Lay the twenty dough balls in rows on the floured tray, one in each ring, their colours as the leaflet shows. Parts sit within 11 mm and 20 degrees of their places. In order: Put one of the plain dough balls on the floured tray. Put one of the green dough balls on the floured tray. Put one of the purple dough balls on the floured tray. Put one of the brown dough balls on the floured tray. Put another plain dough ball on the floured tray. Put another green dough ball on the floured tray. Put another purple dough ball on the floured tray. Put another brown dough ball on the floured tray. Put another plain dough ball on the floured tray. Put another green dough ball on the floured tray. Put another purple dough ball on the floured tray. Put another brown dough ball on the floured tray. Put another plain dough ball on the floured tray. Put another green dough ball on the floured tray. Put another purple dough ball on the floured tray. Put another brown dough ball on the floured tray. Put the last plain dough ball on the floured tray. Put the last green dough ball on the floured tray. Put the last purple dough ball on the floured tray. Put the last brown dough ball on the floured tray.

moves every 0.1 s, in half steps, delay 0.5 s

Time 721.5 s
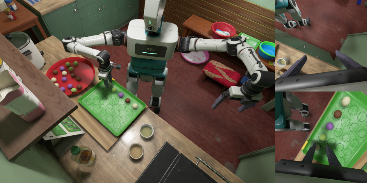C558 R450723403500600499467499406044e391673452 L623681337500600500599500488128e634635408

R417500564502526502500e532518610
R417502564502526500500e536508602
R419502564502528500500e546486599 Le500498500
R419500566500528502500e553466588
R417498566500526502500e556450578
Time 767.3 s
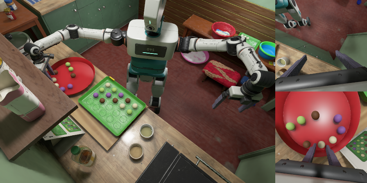C558 R349727416500600500500500400043e390674478 L623681337500600500599500488128e634635408

R500510500
hold
hold
hold
hold
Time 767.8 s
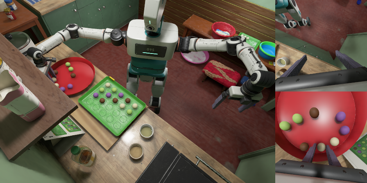C558 R349735416500600500500500400035e390674479 L623681337500600500599500488128e634635408

R500470500
R506436498
R539430481
R574444464
R591468453
R599488450
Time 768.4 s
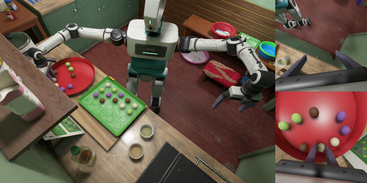C558 R349735416500600500500500400033e390674479 L623682337500600500599500488128e634635408

R601498450
R601500450
R602500448
R602500448e498506452
R600500448e500502446 Le502504500
